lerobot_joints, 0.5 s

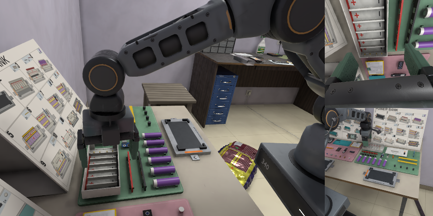R joints -2 45 73 0 62 77, 619 24 893, -1 0 -100, -96 -27 1, 94. Torso joints 450. Base. Camera 555 385 1192, -10 -89 -44, -99 7 9
{"j1.pos": -2.4, "j2.pos": 45.4, "j3.pos": 73.0, "j4.pos": 0.2, "j5.pos": 62.1, "j6.pos": 76.5, "grip.pos": 100, "t1.pos": 450.3, "forward.pos": 0.0, "left.pos": 0.0, "turn_left.pos": 0.0}

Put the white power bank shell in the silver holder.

{"j1.pos": -3.1, "j2.pos": 50.9, "j3.pos": 69.0, "j4.pos": 0.2, "j5.pos": 60.2, "j6.pos": 84.0, "grip.pos": 100, "t1.pos": 450.3, "forward.pos": 0.1, "left.pos": 0.0, "turn_left.pos": 0.0}
